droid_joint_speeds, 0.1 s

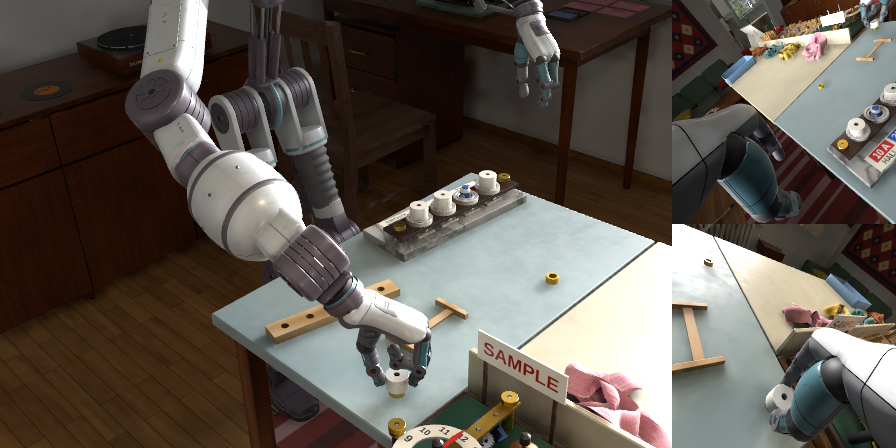R joints 62 42 -47 46 91 -55 -56, 829 -479 826, 0 0 -100, 77 64 1, 17, tips 21 30 153, 23 81 155, 9 54 84. L joints 60 75 -68 129 48 -52 42, 536 278 982, -1 -1 -100, -94 35 0, 32, tips 21 -21 153, 22 -94 154, 9 -54 92. Torso joints 550. Base. Camera 1504 -1176 1673, -65 57 -51, 68 73 -6

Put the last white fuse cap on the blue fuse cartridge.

[-0.20, 0.24, -0.06, 0.80, -0.21, 0.12, 0.65, 0.98, 0.000, 0.000, 0.000, 0.000, 0.000, 0.000, 0.000, 0.000, -0.013, 0.00, 0.00, 0.00, -0.01, 0.00, 0.00, 0.00, 0.73, 0.000, 0.000, 0.000, 0.000, 0.000, 0.000, 0.000, 0.000, 0.000, 0.000, 0.000, 0.000, 0.00]
